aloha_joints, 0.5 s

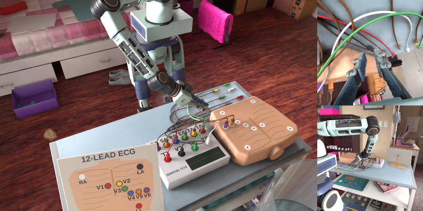R joints 65 80 47 103 -1 28 66, 502 7 60, 25 74 -62, -95 31 -1, 21. Torso joints 421. Base. Camera 1157 -542 860, -65 31 -69, 43 90 0
[1.132, 1.394, 0.821, 1.805, -0.019, 0.497, 1.158, 0.15, 0.421, 0.000, 0.000, 0.000]

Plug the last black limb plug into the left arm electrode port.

[1.040, 1.469, 0.822, 1.784, -0.030, 0.399, 1.188, 0.15, 0.421, 0.000, 0.000, 0.000]
